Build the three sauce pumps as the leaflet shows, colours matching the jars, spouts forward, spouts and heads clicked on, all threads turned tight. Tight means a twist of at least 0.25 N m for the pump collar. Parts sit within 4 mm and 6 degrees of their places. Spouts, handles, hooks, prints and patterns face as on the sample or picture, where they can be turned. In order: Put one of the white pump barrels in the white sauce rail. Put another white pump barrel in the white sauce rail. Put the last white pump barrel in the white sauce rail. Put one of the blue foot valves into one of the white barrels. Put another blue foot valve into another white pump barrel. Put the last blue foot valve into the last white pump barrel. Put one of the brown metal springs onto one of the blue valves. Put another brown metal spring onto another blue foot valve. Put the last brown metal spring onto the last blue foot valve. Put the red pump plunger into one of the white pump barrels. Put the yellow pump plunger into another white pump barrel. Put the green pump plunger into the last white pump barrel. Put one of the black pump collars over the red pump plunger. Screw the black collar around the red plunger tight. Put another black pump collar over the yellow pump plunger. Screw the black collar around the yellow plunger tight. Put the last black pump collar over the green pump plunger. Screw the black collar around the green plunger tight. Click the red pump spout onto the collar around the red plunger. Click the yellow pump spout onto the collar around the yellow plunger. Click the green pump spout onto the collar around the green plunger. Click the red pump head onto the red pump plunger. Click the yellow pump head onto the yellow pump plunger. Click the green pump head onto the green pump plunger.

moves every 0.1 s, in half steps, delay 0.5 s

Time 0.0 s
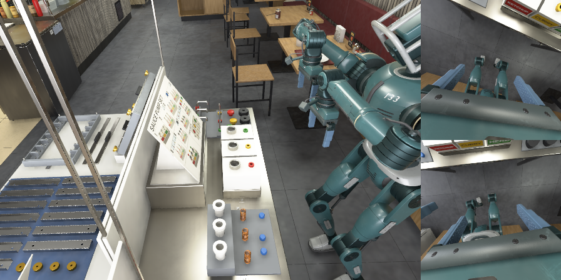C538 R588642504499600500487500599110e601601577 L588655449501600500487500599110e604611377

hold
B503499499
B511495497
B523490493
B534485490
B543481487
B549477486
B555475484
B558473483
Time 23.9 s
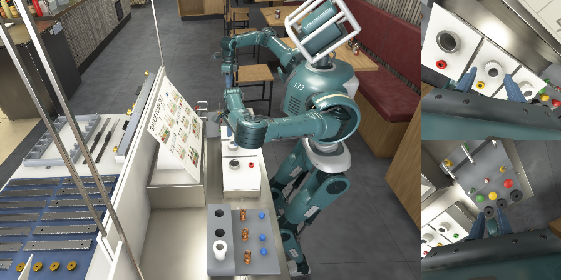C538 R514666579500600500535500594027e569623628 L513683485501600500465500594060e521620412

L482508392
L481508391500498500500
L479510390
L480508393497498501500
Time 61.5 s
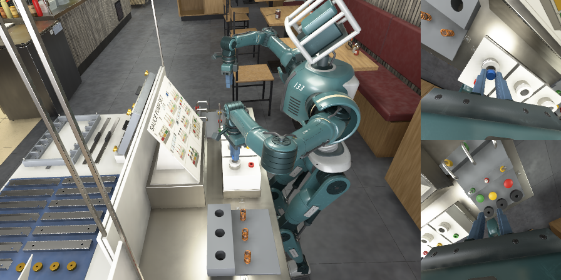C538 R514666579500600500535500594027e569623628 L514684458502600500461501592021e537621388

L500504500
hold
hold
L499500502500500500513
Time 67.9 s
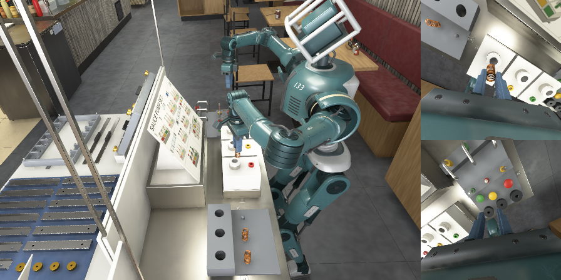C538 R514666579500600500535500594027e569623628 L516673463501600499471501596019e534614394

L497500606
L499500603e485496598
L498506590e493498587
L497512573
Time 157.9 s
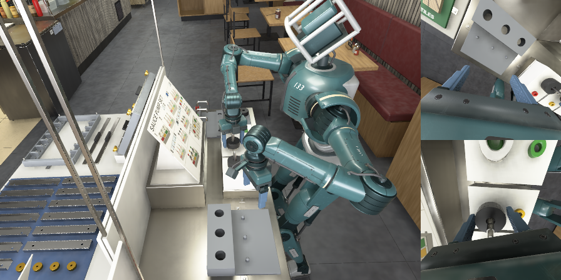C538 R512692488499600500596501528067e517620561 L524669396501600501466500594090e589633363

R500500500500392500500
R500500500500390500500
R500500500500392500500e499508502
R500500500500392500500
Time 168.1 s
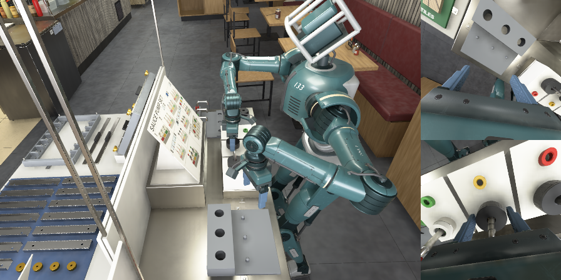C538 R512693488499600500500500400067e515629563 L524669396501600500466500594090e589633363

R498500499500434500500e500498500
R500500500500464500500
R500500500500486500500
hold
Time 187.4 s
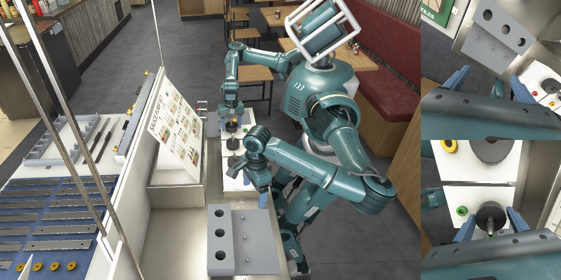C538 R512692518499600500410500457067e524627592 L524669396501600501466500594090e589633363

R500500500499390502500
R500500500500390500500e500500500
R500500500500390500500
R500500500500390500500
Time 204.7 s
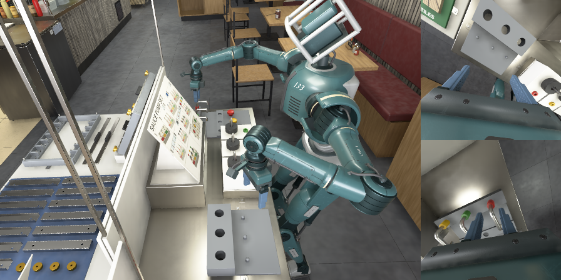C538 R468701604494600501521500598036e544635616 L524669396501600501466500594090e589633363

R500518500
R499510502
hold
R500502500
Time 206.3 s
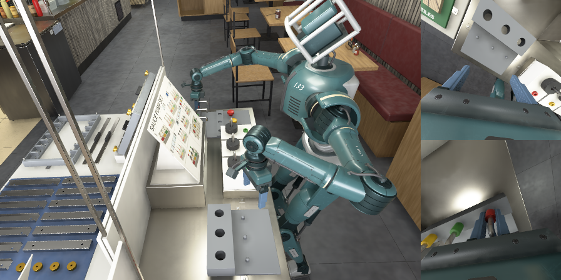C538 R467713605494600501521500598020e543639615 L524669396501600500466500594090e589633363

R559446436
R567456424
R570462419499500497500e523484513
R567466413e513482506
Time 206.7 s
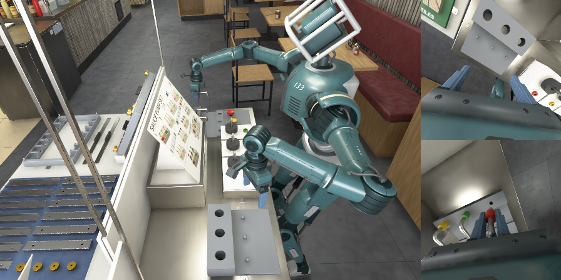C538 R469696603494600501521500598020e547632618 L524669396501600500466500594090e589633363

R564468410e501482498
R556468408
R552466403498500496500
R545468400
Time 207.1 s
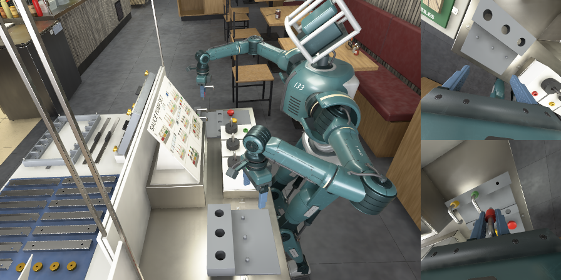C538 R480685591494600502521500598020e552630621 L524669396501600501466500594090e589633363

R539468398
R532468397e448472456
R530468397e446466447
R529472395499500497500e443468441
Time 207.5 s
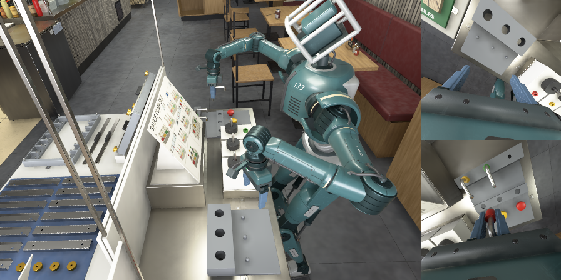C538 R494678573494600502521500598020e553626621 L524669396501600500466500594090e589633363

R527476393e443468431
R527478393
R527482393
R529488392498500499500
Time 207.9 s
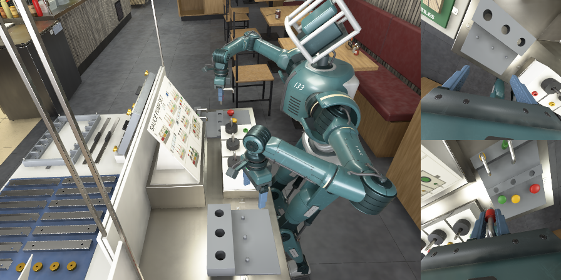C538 R503670551496600501521500598020e544621614 L524669396501600500466500594090e589633363

R529494392
R526498392
R526502392498500499500
R529508392e477488396
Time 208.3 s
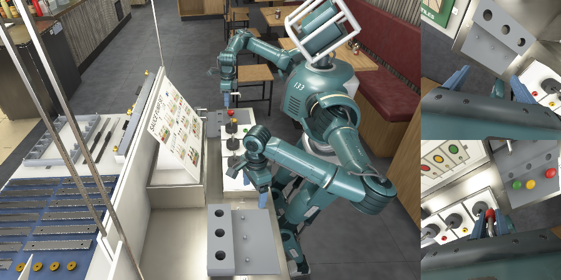C538 R510664525497600501521500598020e529613594 L524669396501600500466500594090e589633363

R529514392498500499500e484492394
R527520393e490500395
R526526395498500499500e496510397
R527536398e501520397
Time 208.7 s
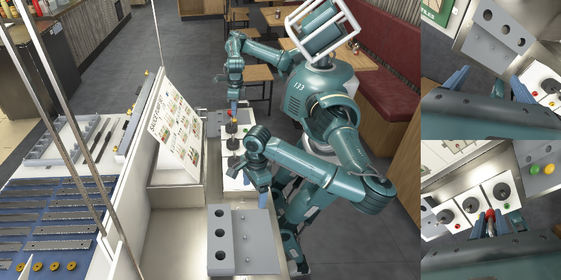C538 R516663501497600501521500598020e521610573 L524669396501600500466500594090e589633363

R524546406e505526405
R518558430498500499500e505530431
R510564456e502534453
R504552479e500526474
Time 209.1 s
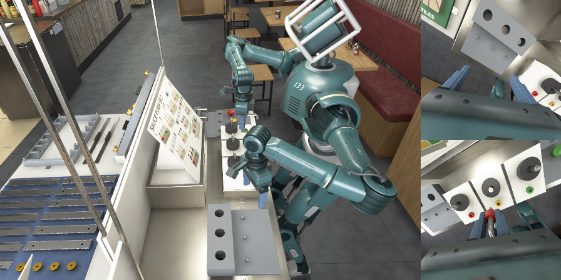C538 R523667478498600500521500598020e519609549 L524669396501600500466500594090e589633363

R500534493
R500516500
hold
hold
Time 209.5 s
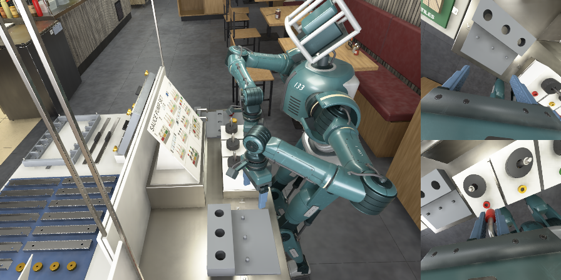C538 R528676461499600500521500598020e520614535 L524669396501600500466500594090e589633363

hold
hold
R500510500
R500520500
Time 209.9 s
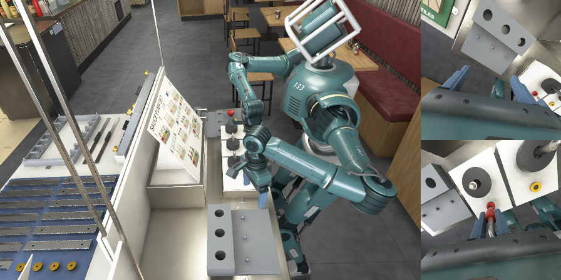C538 R528684458499600500521500598020e520618532 L524669396501600501466500594090e589633363

R501526498
R500526500
R500528500
R500528500
R500526500
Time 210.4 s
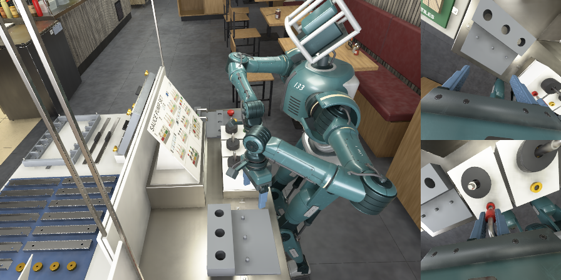C538 R528686458499600500521500598020e520619532 L524669396501600501466500594090e589633363

R500522500
R500524500
R500530500
R500530500
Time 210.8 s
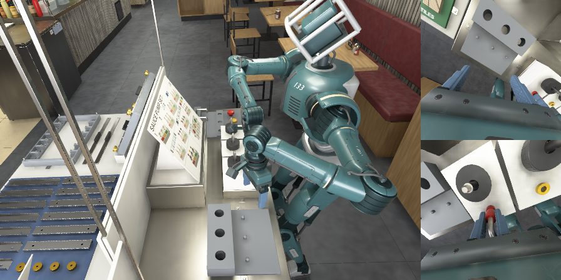C538 R528692458499600500521500598020e520622531 L524669396501600500466500594090e589633363

hold
hold
R500522500
R500512500
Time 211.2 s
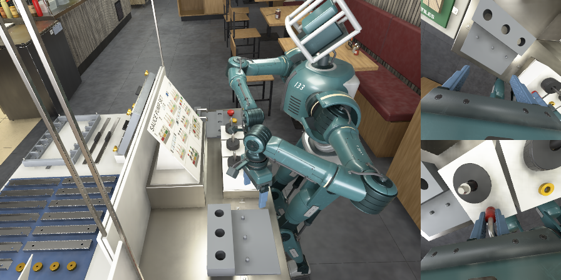C538 R528693458499600499521501598020e520623531 L524669396500600500466500594090e589633363

R500504500
R500498500
R500496500
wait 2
R500496500501500498516
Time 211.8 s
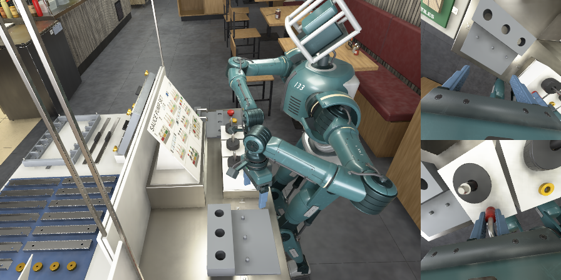C538 R528693458499600500521501598020e520623531 L524669396500600500466500594090e589634363

hold
hold
R499500502500500500500
hold
hold
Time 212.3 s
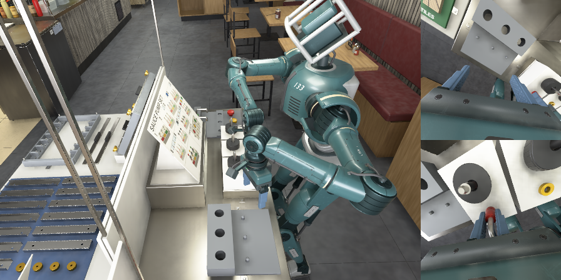C538 R528693458499600500521500598021e520623531 L524669396501600501466500594090e589633363

R500492500
R500476500
R500450500e505468503
R500422500
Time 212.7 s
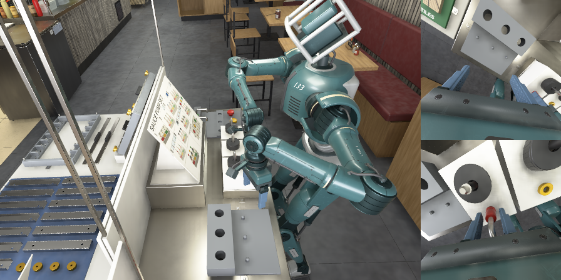C538 R528692458499600500521500598036e520623531 L524669396500600501466500594090e589633363

R498412506
R494422520
R486448546502498501500
R478476577502496501500
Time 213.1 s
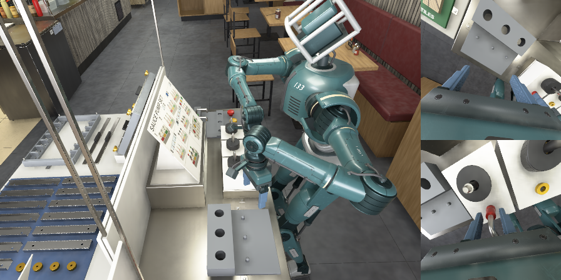C538 R528687458499600500521500598036e520620532 L524669396501600501466500594090e589633363

R474494598500496500500e489492596
R472502604500496500500
R471502605502496501500
R470502607502496501500
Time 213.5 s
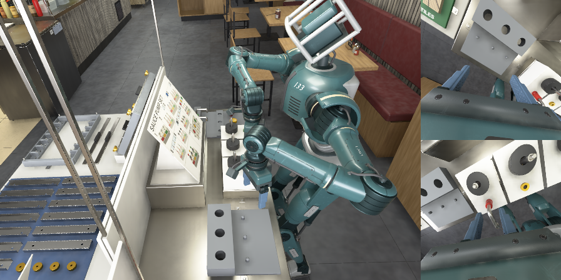C538 R527671463499600500521500598036e520612537 L524669396501600501466500594090e589633363

R470500607502496501500
R471500605502496501500e522508601
R471502605502496501500e530506599
R471504605502496501500e537510596
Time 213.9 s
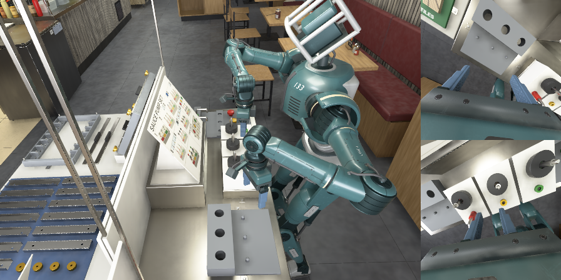C538 R521670484498600500518501598036e519611559 L524669396501600501466500594090e589634363

R471506605500494500500e543514591
R471508605500494500500
R470512603502496501500
R470516603502496501500
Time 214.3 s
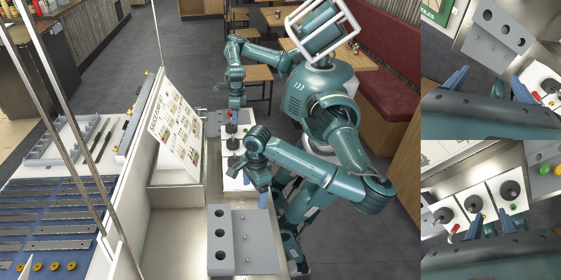C538 R515670505497600500515500599036e521613577 L524669396500600501466500594090e589633363

R470520603502496501500
R470522603502496501500
R467526601502496501500e552520549
R461530594501496503500e543518536
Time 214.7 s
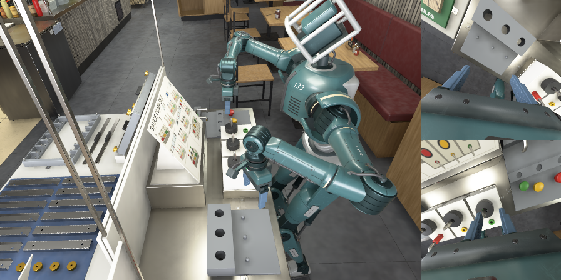C538 R508671528497600500511501599036e530616598 L524669396501600501466500594090e589633363

R444532573501496503500e519518518
R421536546502496501500e482512488
R405536516502496501500
R397536496501494503500
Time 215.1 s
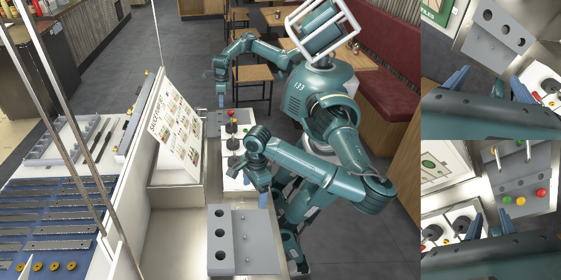C538 R501676550496600500508500600036e541622612 L524669396500600501466500594090e589633363

R406540486
R428548486501496503500
R453546491
R477534495
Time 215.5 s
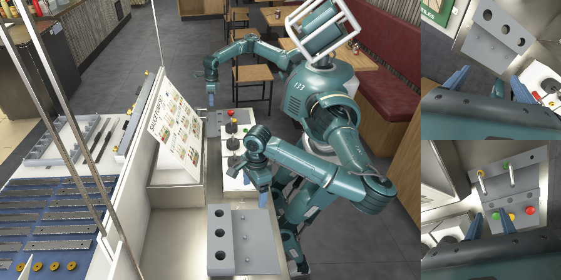C538 R487683564495600501505499600036e545626616 L524669396500600500466500594090e589633363

R492520494
R498510496
hold
hold
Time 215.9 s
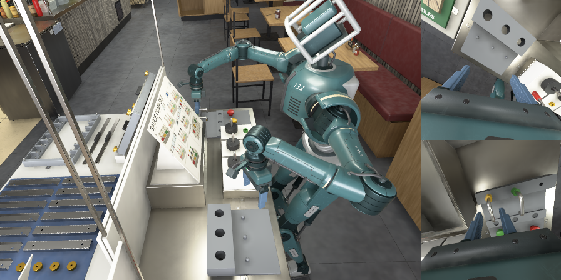C538 R469694562495600501501499600036e533631605 L524669396501600500466500594090e589634363

hold
hold
R500512500
R498528499500498500500
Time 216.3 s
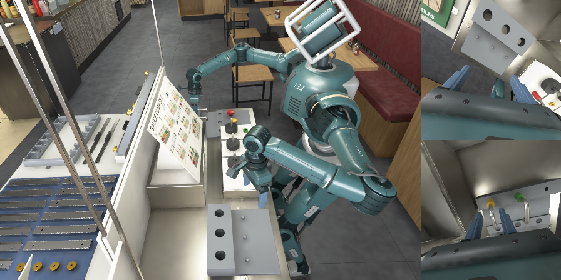C538 R468697562494600501501499600036e532632604 L524669396501600501466500594090e589634363

R497546501e494512494
R497554501
R498552499
R498548499
R497536501
R497528501
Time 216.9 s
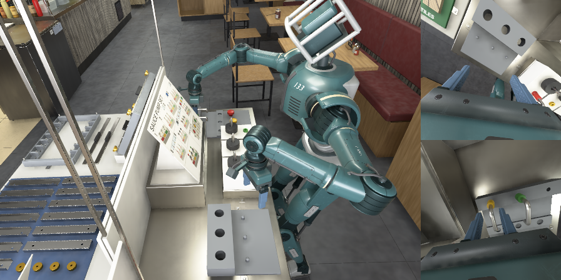C538 R467701562494600501500499600036e531634603 L524669396500600501466500594090e589633363

R500520500
R501512498
R498504499
hold
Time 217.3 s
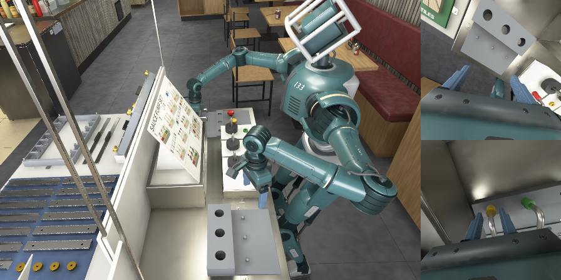C538 R467711562494600501500499600036e531638602 L524669396501600500466500594090e589633363

hold
R500500500500500500464
hold
hold
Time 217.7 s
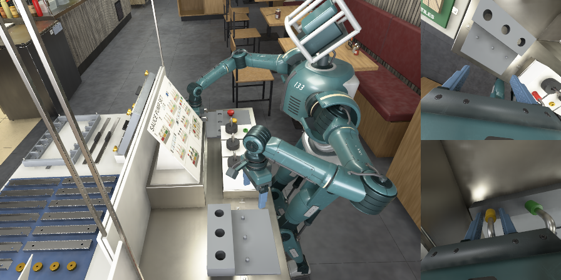C538 R467715562494600501500499600036e530640601 L524669396501600501466500594090e589633363

hold
hold
hold
R500496500
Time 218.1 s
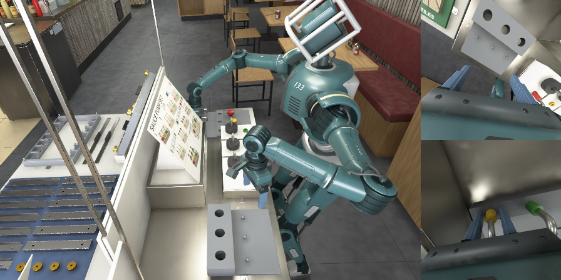C538 R467715562494600501500499600031e530640601 L524669396501600501466500594090e589633363

R503482499
R503464499
R507442500
R515424503e514462519 Le500502500
R540420505e528460533
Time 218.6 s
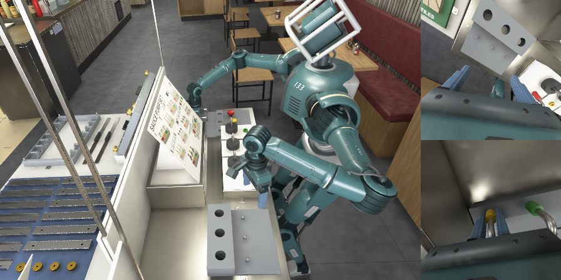C538 R467715562494600501500499600020e530640601 L524669396501600501466500594090e589633363

R564430509e542468545
R582440511499500497500e550470548
R593446509
R594448495
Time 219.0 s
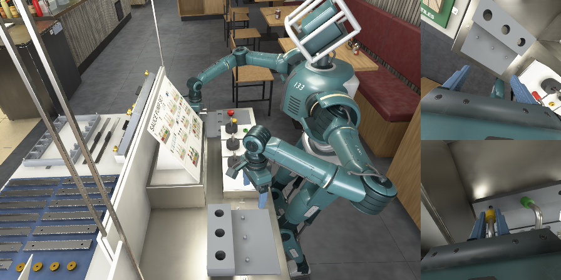C538 R468703562493600501500499600020e532635604 L524669396501600501466500594090e589633363

R588446479499500497500
R574444453501500496500
R556446429
R545448414e464466467
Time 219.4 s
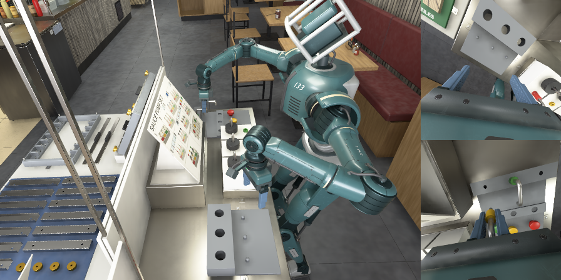C538 R485689564494600501500499600020e543628614 L524669396501600501466500594090e589634363

R538450410499500497500e457462457
R536452409e454464450
R536456406499500497500e452464442
R537462404
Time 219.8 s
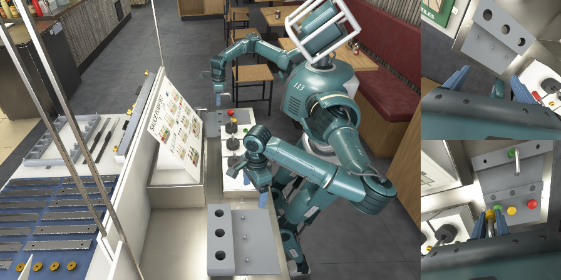C538 R500679557495600501501499600020e547625618 L524669396500600500466500594090e589634363

R538470403
R539486401498500499500
R540504399
R539520401499500497500e459488413
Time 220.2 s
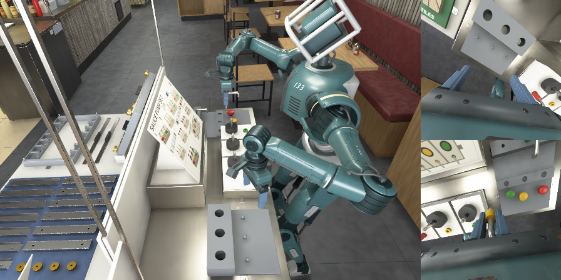C538 R508668538496600501501499600020e539618609 L524669396501600500466500594090e589633363

R538532403e463496408
R535542408498500499500e469506410
R532550416e474514413
R525558437498500499500e479524434
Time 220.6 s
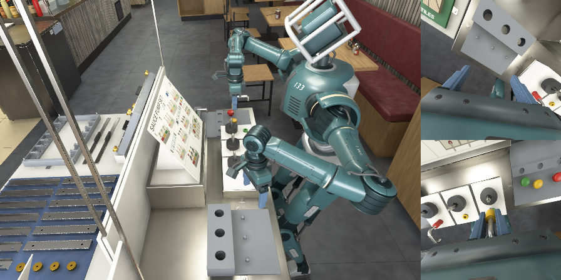C538 R517663516497600501501499600020e529611593 L524669396501600500466500594090e589633363

R517562461e484530458
R508550481498500499500e491524477
R502532494
R500514500
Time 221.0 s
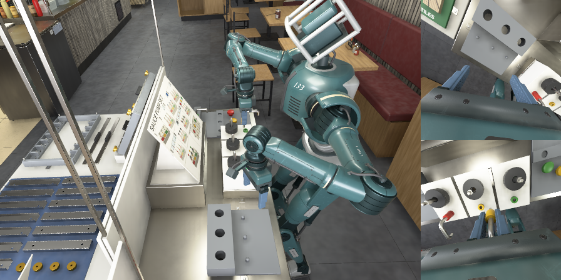C538 R526673493498600501501499600020e519611567 L524669396501600500466500594090e589633363

hold
R499500502
hold
hold
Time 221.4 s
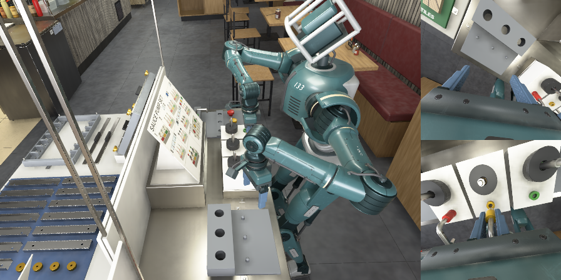C538 R529683488499600500501500600020e517616561 L524669396501600500466500594090e589633363

R500500500
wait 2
R500510500
R500520500
R501524498
R501524498
R500528500
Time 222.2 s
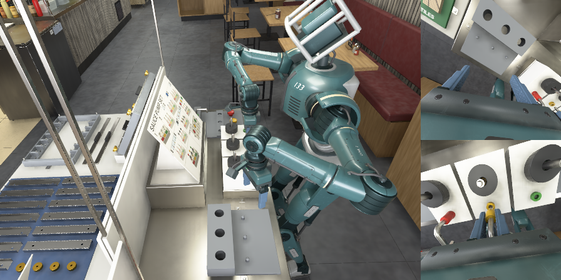C538 R529684488499600500501500600020e517616561 L524669396501600501466500594090e589633363

R500530500
R500526500
R500522500
R500524500
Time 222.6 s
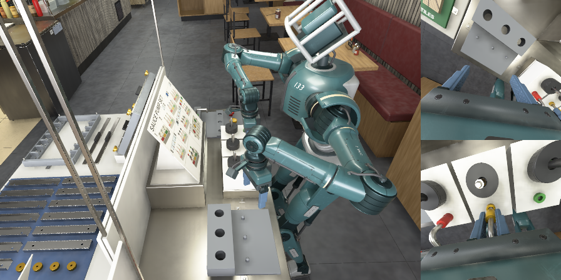C538 R529689488499600500501500600020e517619560 L524669396501600501466500594090e589633363

R500528500
R500528500
hold
hold
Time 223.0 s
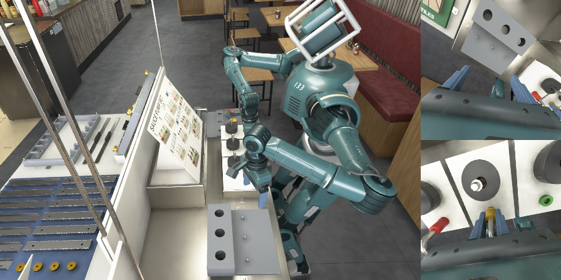C538 R529693488498600500501500600020e516621560 L524669396500600500466500594090e589633363

R500520500
R500512500
R500504500
R500498500
R500496500
hold
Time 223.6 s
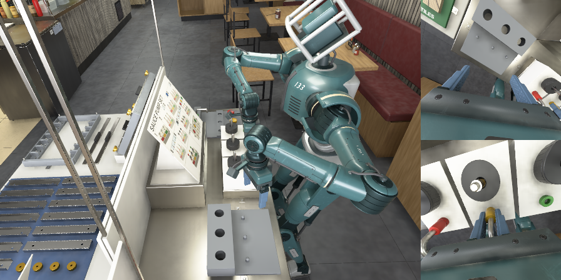C538 R529693488499600500501500600020e516622560 L525669396500600500466500594090e589633363

hold
R500496500500500500516
hold
hold
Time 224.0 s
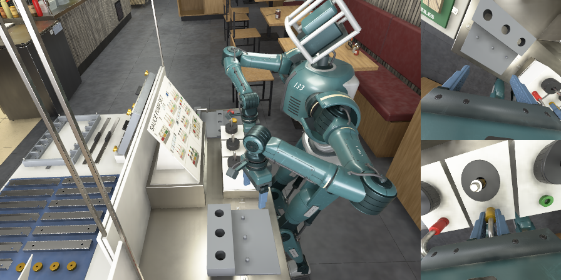C538 R529693488499600500501500600020e516622560 L524669396501600501466500594090e589634363

hold
R500492500
R500476500
R500450500
R500420500e512452508
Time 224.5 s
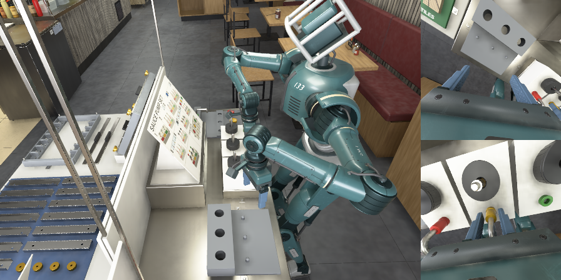C538 R529692488499600500501500600036e516621560 L524669396500600500466500594090e589633363

R497410508
R493422522
R482450546
R469478576500502500500
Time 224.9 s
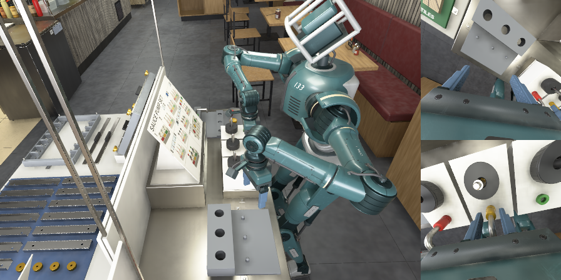C538 R528689488499600500501500600036e516620560 L524669396501600501466500594090e589633363

R462496597
R462502604502502501500
R463504603502502501500e540512596
R460506603502504501500e546514593
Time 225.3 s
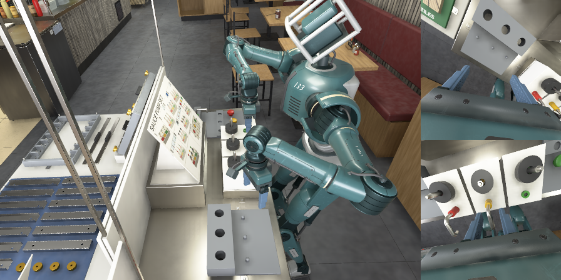C538 R527671491498600500501500600036e519611564 L524669396501600501466500594090e589633363

R459508605e549520585
R460512603501502503500e552524580
R460514603501502503500e555522570
R460518601502504501500e553524561
